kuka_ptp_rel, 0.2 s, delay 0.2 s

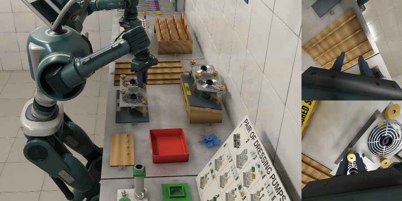R joints 118 5 -113 101 -65 68 126, 372 36 100, 1 -2 -100, -66 -75 1, 23. L joints 120 79 -101 120 -76 103 -97, 347 350 177, -1 0 -100, -66 75 1, 42. Torso joints 353. Base. Camera 224 -1543 942, 10 86 -51, 99 -12 0

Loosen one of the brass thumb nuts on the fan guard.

R: PTP_REL {A1 -2.76, A2 0.61, A3 2.76, A4 -0.41, A5 -2.46, A6 3.06, A7 -25.18}
R: GRIP(0.1)
L: PTP_REL {A1 -0.01, A2 0.04, A3 -0.01, A4 -0.02, A5 -0.02, A6 -0.01, A7 -0.06}
